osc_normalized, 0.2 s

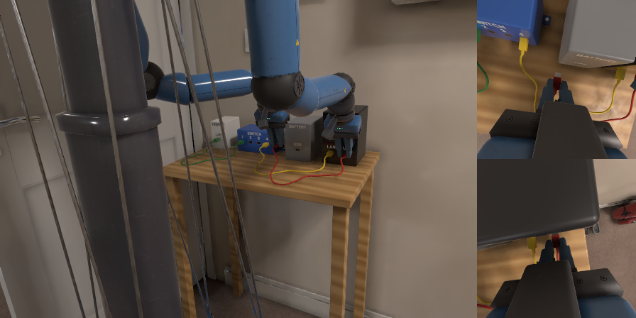R 503 -248 55, 40 0 -92, 1 -100 0, 15. L 465 -44 81, 41 0 -91, 1 -100 0, 15. Base. Camera -493 -495 369, 80 51 -31, 52 -85 -6

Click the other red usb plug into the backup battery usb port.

[0.017, 0.004, 0.001, 0.000, 0.000, 0.000, 1.00, 0.000, 0.000, 0.000, 0.000, 0.000, 0.000, 1.00, 0.000, 0.000, 0.000]
